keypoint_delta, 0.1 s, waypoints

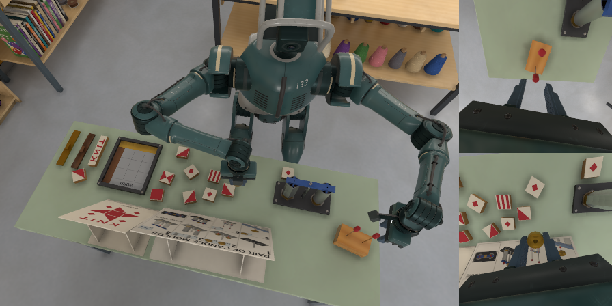R 18 928 378, 0 100 0, 100 0 -6, 30. L 461 901 198, 0 100 0, 39 0 92, 38. Base. Camera 1890, -1 88 47, 100 1 0

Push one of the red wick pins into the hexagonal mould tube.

R575492501532500492472499508 L500500501500500498500500498 B500501500
